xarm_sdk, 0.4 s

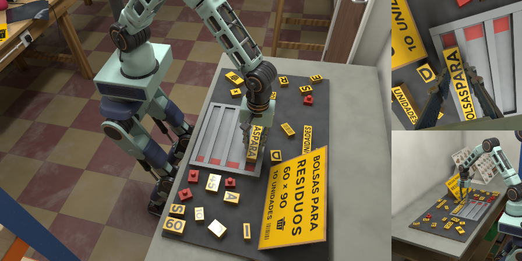R 505 -198 71, 0 0 -100, -100 -1 0, 31. Base. Camera 558 -835 869, -24 61 -75, 96 28 -8
arm.set_servo_cartesian([504.7, -198.2, 71.5, 180.0, 0.2, -89.6])
arm.set_gripper_position(190)
base.move(0.0, 0.0, 0.0)

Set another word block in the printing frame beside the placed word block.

arm.set_servo_cartesian([505.6, -196.0, 60.1, 180.0, 0.2, -89.6])
arm.set_gripper_position(136)
base.move(-0.1, 0.0, 0.0)
